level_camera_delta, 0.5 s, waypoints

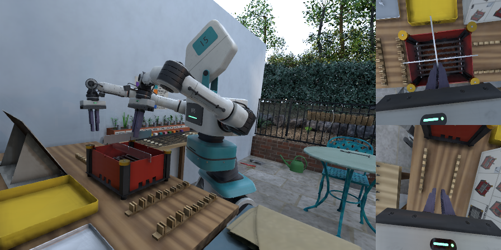R -529 218 1063, 11 99 -8, -62 0 -78, 16. L -229 182 827, -13 98 -17, -81 0 59, 4. Base. Camera 387, 1 14 99, 100 -7 0

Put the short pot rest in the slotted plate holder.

R500500500 L591489441500433500497 B500500500
